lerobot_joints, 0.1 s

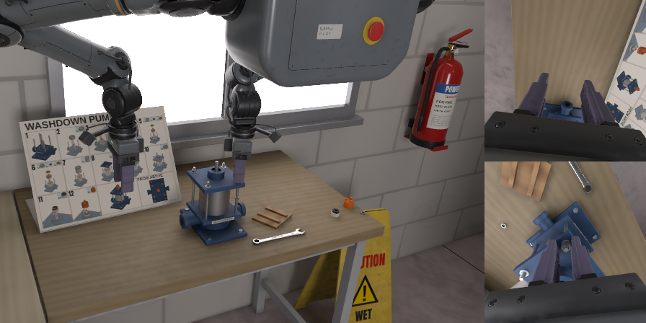R joints 60 19 -103 101 -73 -32 108, 307 -49 951, 0 0 -100, -89 46 0, 21. L joints 67 57 -107 118 -62 -27 56, 313 269 988, 0 0 -100, 100 0 0, 50. Torso joints 645. Base. Camera -747 577 1570, 78 -47 -42, -48 -87 9
{"right_j1.pos": 59.5, "right_j2.pos": 18.5, "right_j3.pos": -102.6, "right_j4.pos": 100.5, "right_j5.pos": -72.9, "right_j6.pos": -32.4, "right_j7.pos": 107.7, "right_grip.pos": 23, "left_j1.pos": 67.2, "left_j2.pos": 57.1, "left_j3.pos": -107.2, "left_j4.pos": 117.9, "left_j5.pos": -62.0, "left_j6.pos": -27.3, "left_j7.pos": 55.6, "left_grip.pos": 53, "t1.pos": 645.2, "forward.pos": 0.0, "left.pos": 0.0, "turn_left.pos": 0.0}

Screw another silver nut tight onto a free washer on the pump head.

{"right_j1.pos": 60.7, "right_j2.pos": 18.6, "right_j3.pos": -103.4, "right_j4.pos": 101.4, "right_j5.pos": -72.8, "right_j6.pos": -31.6, "right_j7.pos": 108.7, "right_grip.pos": 23, "left_j1.pos": 67.2, "left_j2.pos": 57.1, "left_j3.pos": -107.2, "left_j4.pos": 117.8, "left_j5.pos": -62.0, "left_j6.pos": -27.3, "left_j7.pos": 55.6, "left_grip.pos": 53, "t1.pos": 645.2, "forward.pos": 0.0, "left.pos": 0.0, "turn_left.pos": 0.0}
